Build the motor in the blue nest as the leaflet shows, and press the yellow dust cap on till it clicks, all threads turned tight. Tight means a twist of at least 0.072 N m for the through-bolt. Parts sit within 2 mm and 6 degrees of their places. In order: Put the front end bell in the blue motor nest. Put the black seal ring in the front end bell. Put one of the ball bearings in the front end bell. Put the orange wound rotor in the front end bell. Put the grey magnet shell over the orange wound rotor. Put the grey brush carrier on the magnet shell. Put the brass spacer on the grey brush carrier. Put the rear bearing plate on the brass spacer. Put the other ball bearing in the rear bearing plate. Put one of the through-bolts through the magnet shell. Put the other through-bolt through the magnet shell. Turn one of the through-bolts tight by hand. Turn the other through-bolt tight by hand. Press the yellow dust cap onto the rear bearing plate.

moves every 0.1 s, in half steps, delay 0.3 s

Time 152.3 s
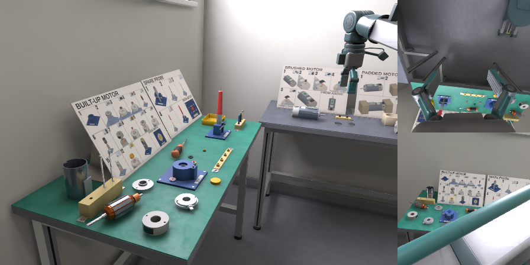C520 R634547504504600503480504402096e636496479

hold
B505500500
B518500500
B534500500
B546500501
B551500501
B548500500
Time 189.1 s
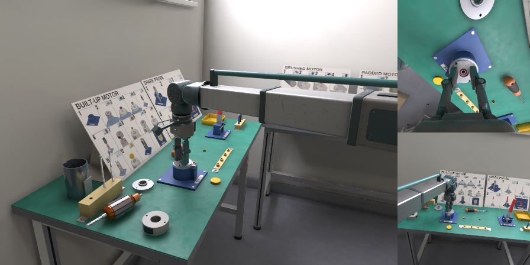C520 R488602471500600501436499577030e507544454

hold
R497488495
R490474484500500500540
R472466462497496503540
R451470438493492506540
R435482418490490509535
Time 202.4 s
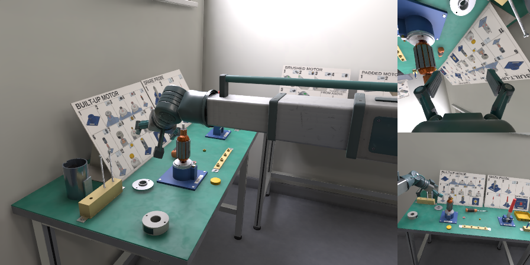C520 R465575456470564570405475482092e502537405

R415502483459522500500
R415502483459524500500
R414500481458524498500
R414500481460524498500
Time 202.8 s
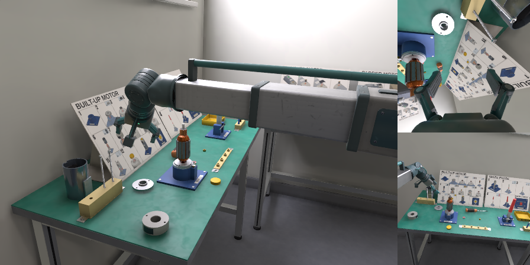C520 R453575453476578558404472498092e489531409

R414502481460524496500
R414502481461526494500
R414502481461528494500
R417502482463528493500
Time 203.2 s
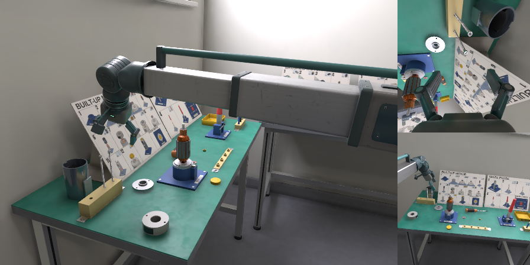C520 R437576450484591539405475520092e467525418

R419504484463528491500
R426512484462528489500
R434522486464526489500
R446540489473520491500
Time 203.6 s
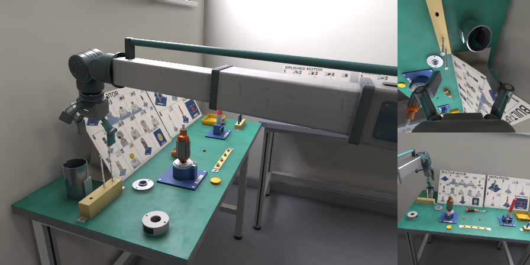C520 R425576447491597523409483537092e453522423

R456554491484512494500
R469562493491506498500
R483560496
R492540500
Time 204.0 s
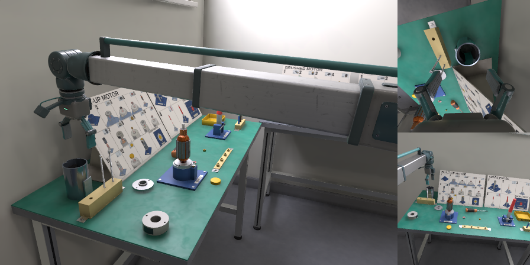C520 R413579444499600504415497552092e437523431

hold
R500508500
hold
R500502500
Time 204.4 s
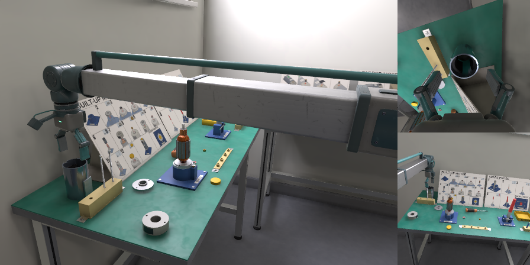C520 R410589444500600500416500554092e432532433

hold
R500506500
R500516500
R500530500
R500540500
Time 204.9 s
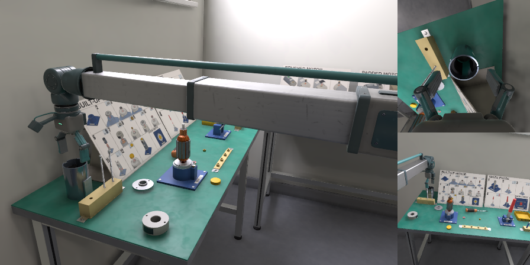C520 R409590444500600500416500554092e432533433

R500546500
R500544500
R500540500
R500532500
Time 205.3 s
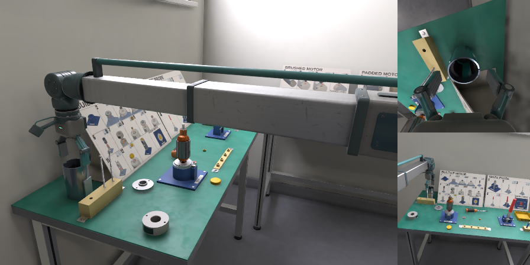C520 R409595444500600500416500554092e432538433

R500520500
R500510500
hold
R500500500500500500468
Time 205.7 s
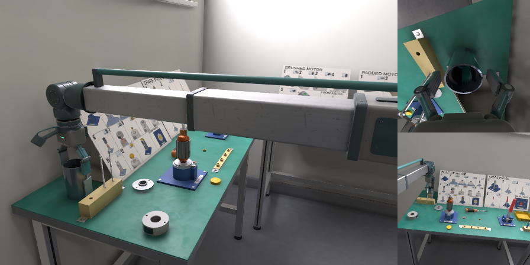C520 R409600444500600500416500554092e432542433

R500500500
hold
hold
hold
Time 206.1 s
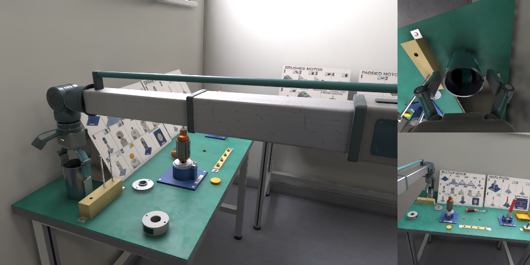C520 R409602444500600500416500554090e432544433

hold
hold
hold
R500474500
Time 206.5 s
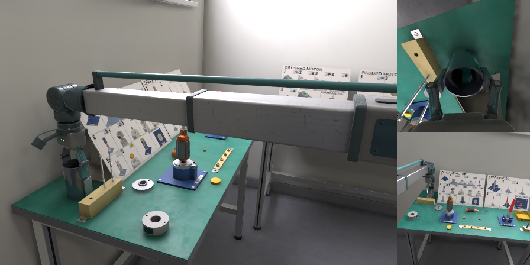C520 R409602444500600500416500554070e432544433

R500446500
R500412500
R501388498
R501376498
R499374498
R502374499
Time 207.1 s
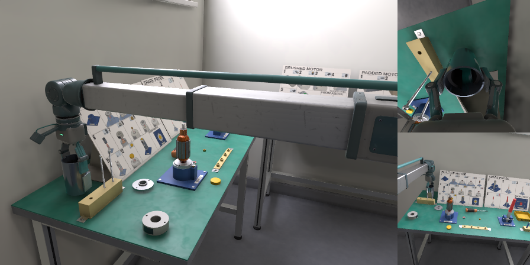C520 R409596444500600500416500554070e432538433

R502376499
R507378502
R516384504500498500500
R525402508500490500500
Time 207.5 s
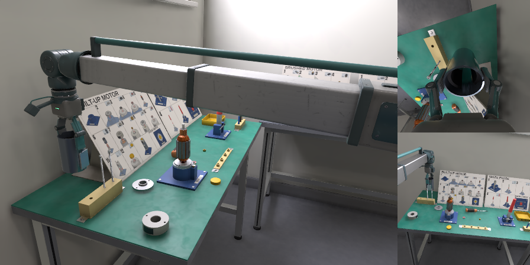C520 R409574443500600500416500554070e432516433

R532426510500478500500
R534450512500466500500
R534466510500458500500
R534476510500454500500
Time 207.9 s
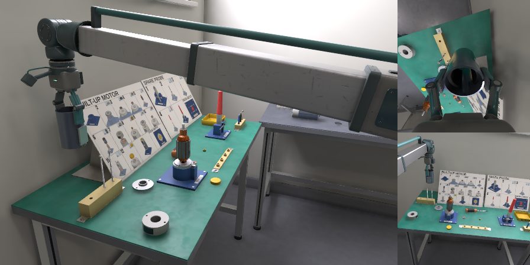C520 R411558444500600500415500553070e434504433

R534480512500452500500
R536484513500452500500
R539486515500452500500
R543490514500452500500
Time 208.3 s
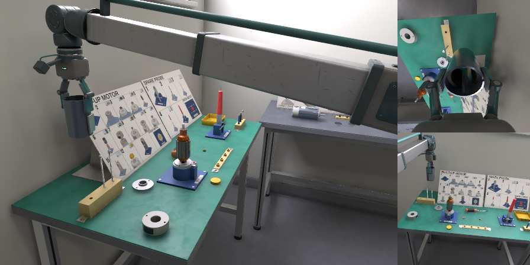C520 R417552446500600500406500534070e439498435

R545490515502452499500
R545492515502452499500
R545492515499452498500
R545492515499452498500
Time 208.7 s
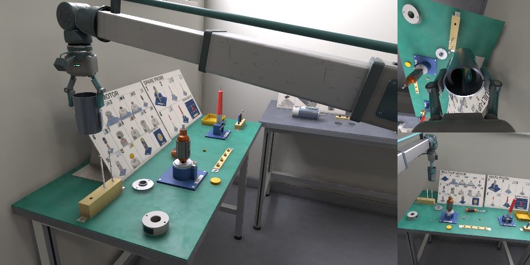C520 R423550448500600500400500506070e445497437

R545492515500452500500
R545492515500452500500
R545490515500450500500
R545490515500450500500
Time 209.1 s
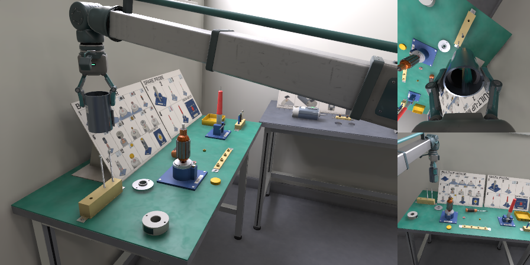C520 R431550451500600500403500475070e453497439

R545492515500452500500
R545492515500452500500
R545492515500452500500
R545492515500452500500
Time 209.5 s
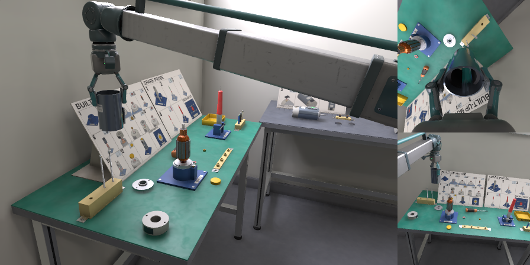C520 R438549454500600500414500449070e461496441

R545492515500452500500
R545492515500452500500
R545490515502452499500
R545490515502450499500
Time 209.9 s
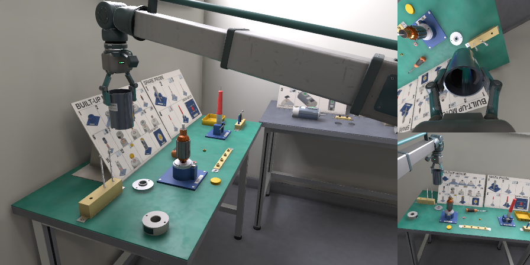C520 R445549456500600500429500430070e466496443

R545492515499450498500
R547492515499452498500
R548492517500452500500
R547492515500452500500
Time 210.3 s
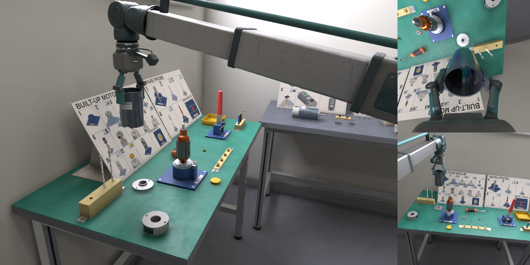C520 R452548459500600501451500413070e473496445

R545492515500452500500
R543492516500452500500
R545492515500452500500
R545492515500452500500
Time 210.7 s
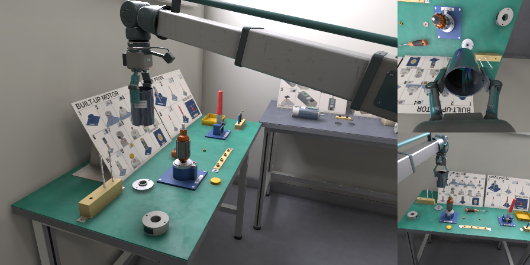C520 R460548462500600500477500403070e480495447

R545492515500452500500
R545492515500450500500
R545492515502450499500
R545492515502452499500
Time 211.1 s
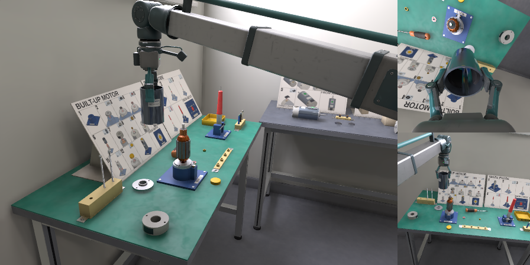C520 R467547464500600500505500400070e487495449

R543492514500452500500
R541494514500452500500
R541494514500452500500
R538494513500452500500
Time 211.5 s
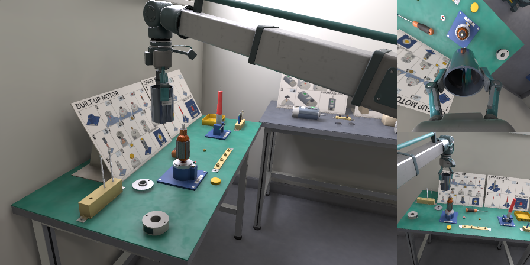C520 R474547467500600500533500405070e493495451

R534494512500452500500
R529496509500450500500
R529498509500454500500
R534504510500466500500
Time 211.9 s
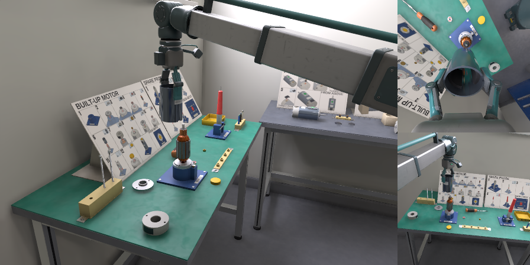C520 R481547469500600500557500418070e500495453

R536510511
R527508509
hold
hold
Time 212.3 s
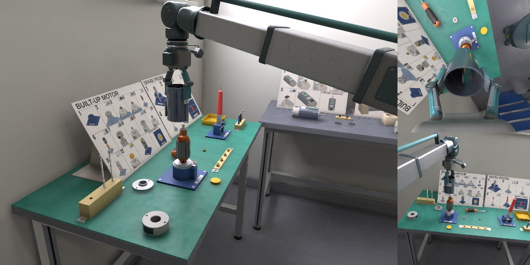C520 R486547471500600500577500436070e504495454

R502496499
hold
hold
hold
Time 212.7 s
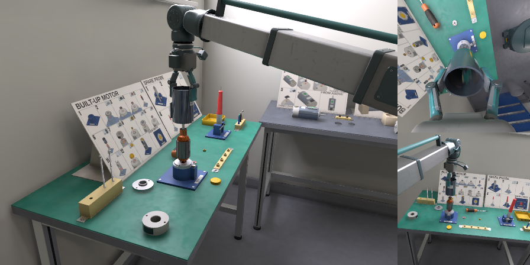C520 R489549472500600500578500438070e507497455

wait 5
R502508499
R501524498
R501546498
R501560498
R502566499
R502566499
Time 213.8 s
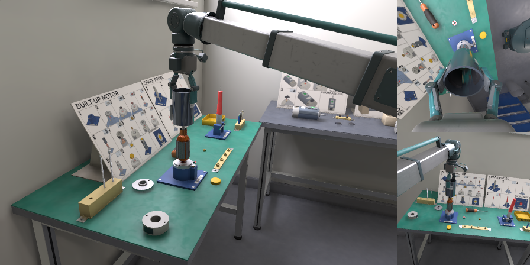C520 R489551472500600500578500438070e507498455

R502556499
R500542500
R500532500
R500526500
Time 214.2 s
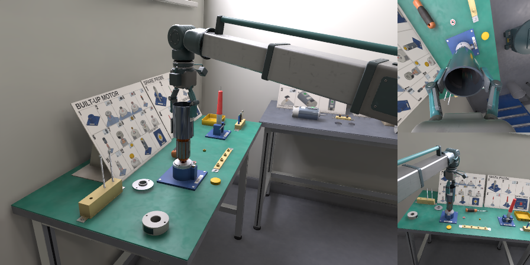C520 R489563472500600500578500438070e508508455

R502516499
hold
hold
hold
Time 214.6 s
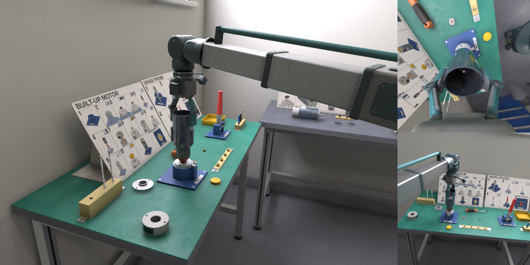C520 R489570472500600500578500438070e508515455

hold
R499512498
R499530498
R499546498
R500552500
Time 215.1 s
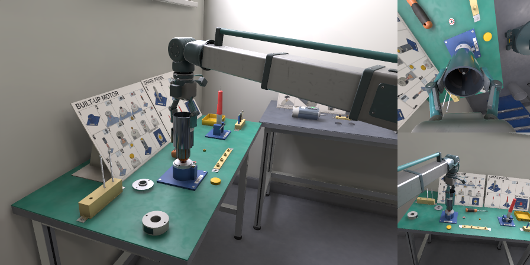C520 R489570472500600500578500438070e508516455

R500554500
R500552500
R500540500
R500526500
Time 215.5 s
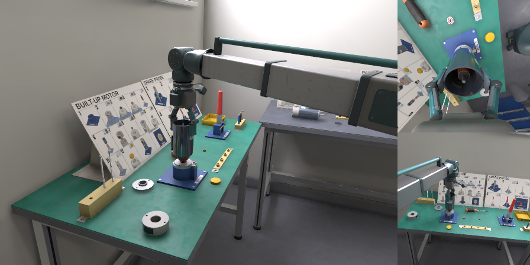C520 R489578472500600500578500438070e508522455

R501516498
R501510498
hold
R500500500
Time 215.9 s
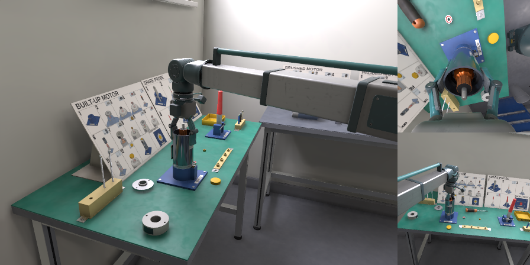C520 R489586472500600500578500438070e508529455

hold
hold
R500504500500500500516
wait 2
R500502500
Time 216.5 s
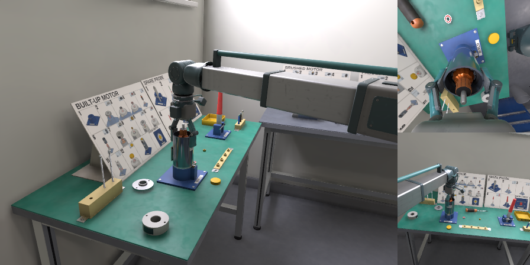C520 R489587472500600500578500438070e508530455

hold
hold
R499490498
R499472496
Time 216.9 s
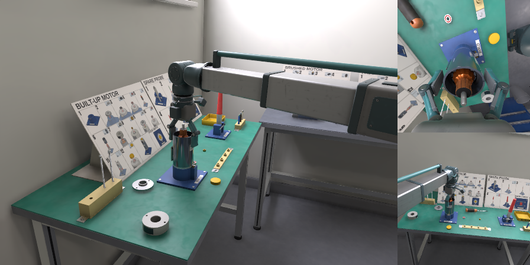C520 R489587472500600500578500438086e508531455

R497452488501498502500
R495438474501492502503
R492440461503482503500
R490454455503470503500
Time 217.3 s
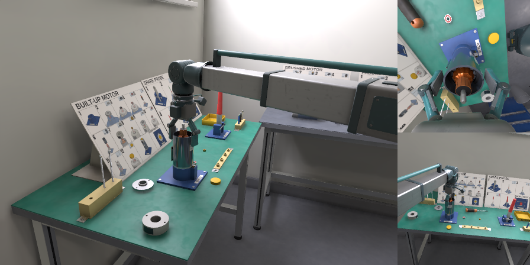C520 R489585472500600500578500438086e508528454

R489470451505460505500
R488484447505456505500
R487492441507454504500
R485496436507454504500
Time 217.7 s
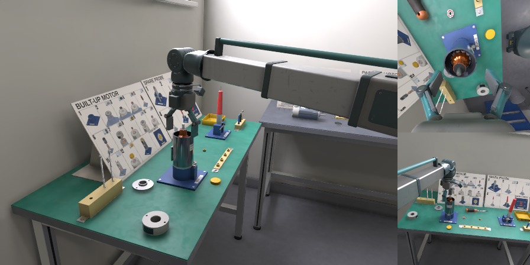C520 R488576466498600502585503447089e508520447

R487498433507452504500
R486498431508452506500
R484500432510454506500
R484500432509454504500
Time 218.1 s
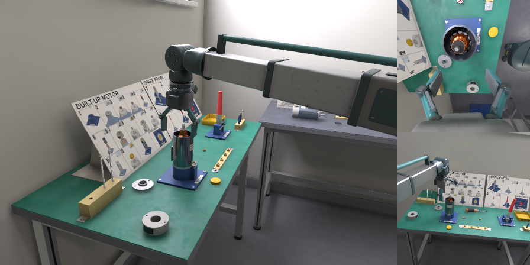C520 R486574456495600505596506471089e509520436

R484500432511454503500
R487500433511454503500
R486500431511454503500
R487500433511454501500
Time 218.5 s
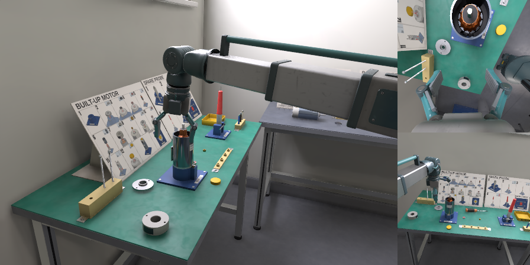C520 R484574446491599507599510495089e509520427

R484500432511454501500
R484500432511454501500
R484500432513454501500
R484500432513454501500
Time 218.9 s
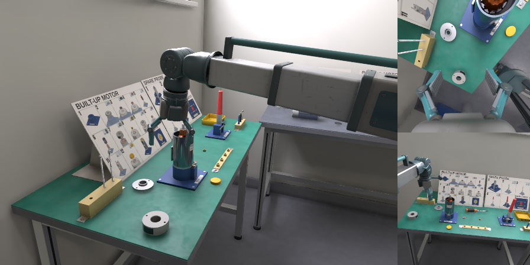C520 R481574435487599511597510522089e510520415

R485500434513454501500
R487504435513456501500
R486508439515456500500
R488516445515456500500
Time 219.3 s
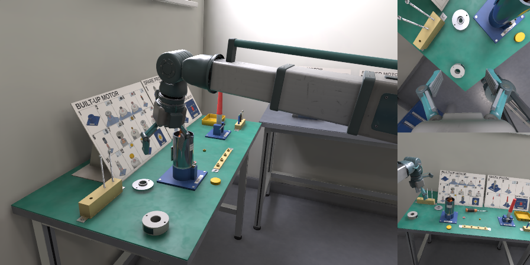C520 R478574422483597514586508550089e510521401

R489526451514460498500
R491540457510468499500
R492556463506480498500
R495570472
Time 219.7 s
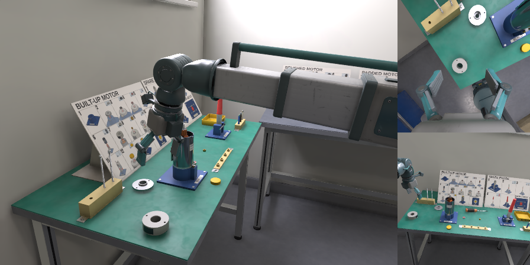C520 R477575413479596517573504568089e511522393

R495578483
R498584492500498500500
R499584496
R500586500
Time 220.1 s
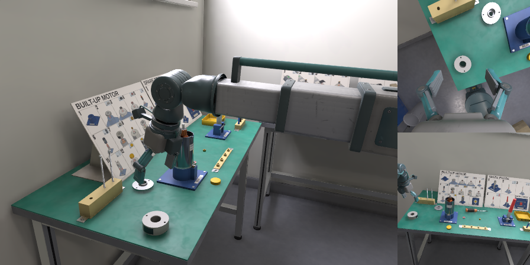C520 R475585407478596518562500578089e511532386

R502582499
R500576500
R500558500
R500536500
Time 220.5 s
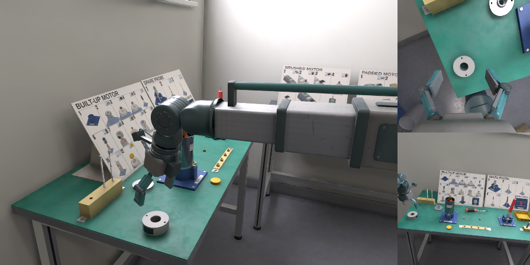C520 R475599406477596518562500579089e511544386

hold
hold
hold
hold
